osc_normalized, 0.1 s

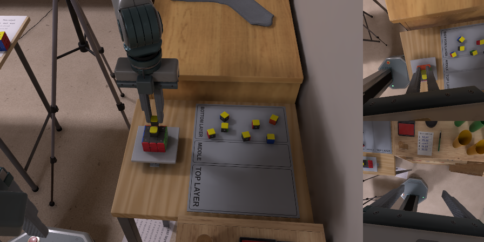R 422 -131 1196, 0 0 -100, 0 -100 0, 128. L 460 328 961, 0 0 -100, 100 9 0, 17. Base. Camera 648 -197 1603, -14 62 -77, 98 17 -5

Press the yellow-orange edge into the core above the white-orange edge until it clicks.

[0.000, 0.000, 0.000, 0.000, 0.000, 0.000, -1.00, 0.002, -0.007, -0.020, 0.000, 0.000, 0.000, 1.00, 0.000, 0.000, 0.000]
